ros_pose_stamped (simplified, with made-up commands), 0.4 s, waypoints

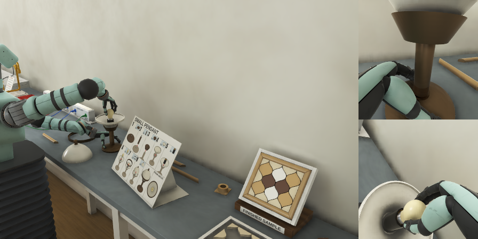R 539 -154 224, -1 0 -100, 97 25 -1, 35, tips 13 16 104, 18 63 105, 3 64 105. L 539 -156 27, 8 -77 -64, -100 -2 -10, 81, tips 14 10 102, 18 -89 104, 3 -90 105. Base. Camera -421 -1710 845, 65 67 -35, 72 -70 0
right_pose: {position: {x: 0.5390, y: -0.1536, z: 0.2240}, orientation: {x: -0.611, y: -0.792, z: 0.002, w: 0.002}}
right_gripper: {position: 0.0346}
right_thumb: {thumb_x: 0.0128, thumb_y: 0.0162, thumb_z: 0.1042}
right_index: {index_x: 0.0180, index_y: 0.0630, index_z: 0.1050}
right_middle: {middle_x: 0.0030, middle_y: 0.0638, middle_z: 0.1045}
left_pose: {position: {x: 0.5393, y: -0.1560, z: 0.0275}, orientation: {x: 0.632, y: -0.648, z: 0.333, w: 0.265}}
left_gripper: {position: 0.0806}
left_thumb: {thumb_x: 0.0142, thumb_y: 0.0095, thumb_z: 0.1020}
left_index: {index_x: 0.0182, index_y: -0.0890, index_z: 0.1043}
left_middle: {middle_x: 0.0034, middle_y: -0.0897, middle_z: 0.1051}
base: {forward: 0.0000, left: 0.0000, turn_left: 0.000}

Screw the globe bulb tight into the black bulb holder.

right_pose: {position: {x: 0.5424, y: -0.1534, z: 0.2245}, orientation: {x: -0.889, y: -0.458, z: 0.002, w: 0.000}}
right_gripper: {position: 0.0212}
right_thumb: {thumb_x: 0.0138, thumb_y: 0.0268, thumb_z: 0.1028}
right_index: {index_x: 0.0172, index_y: 0.0560, index_z: 0.1045}
right_middle: {middle_x: 0.0038, middle_y: 0.0602, middle_z: 0.1049}
left_pose: {position: {x: 0.5399, y: -0.1555, z: 0.0214}, orientation: {x: 0.635, y: -0.646, z: 0.329, w: 0.266}}
left_gripper: {position: 0.0713}
left_thumb: {thumb_x: 0.0073, thumb_y: 0.0047, thumb_z: 0.1028}
left_index: {index_x: 0.0182, index_y: -0.0891, index_z: 0.1046}
left_middle: {middle_x: -0.0005, middle_y: -0.0777, middle_z: 0.1060}
base: {forward: 0.0000, left: 0.0001, turn_left: 0.000}
